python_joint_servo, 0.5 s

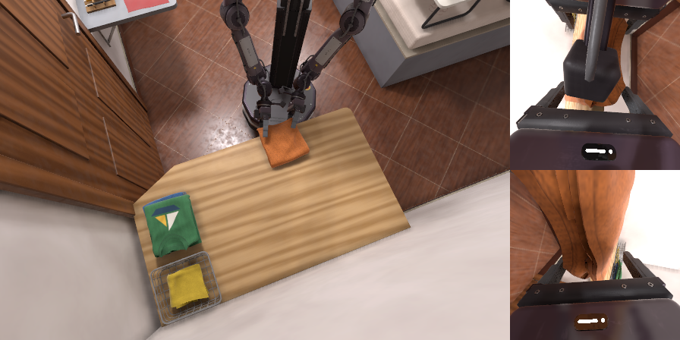R joints 27 6 -115 32 54 -31 -12, 526 -93 -4, 94 6 -32, 31 15 94, 106. L joints 19 0 -111 28 61 -22 -3, 471 29 -5, 94 -17 -29, -31 -14 -94, 105. Torso joints 895. Base. Camera 1011 -101 1159, -26 -1 -96, -9 100 1
right.servo_j([0.467, 0.107, -2.004, 0.550, 0.936, -0.540, -0.209])
right.gripper.move(0.106)
left.servo_j([0.334, 0.006, -1.932, 0.483, 1.059, -0.386, -0.060])
left.gripper.move(0.105)
torso.move(0.895)
base.move(0.000, 0.000, 0.000)

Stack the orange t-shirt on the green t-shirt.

right.servo_j([0.480, 0.165, -2.008, 0.664, 0.977, -0.568, -0.265])
right.gripper.move(0.097)
left.servo_j([0.341, 0.047, -1.937, 0.589, 1.091, -0.418, -0.122])
left.gripper.move(0.100)
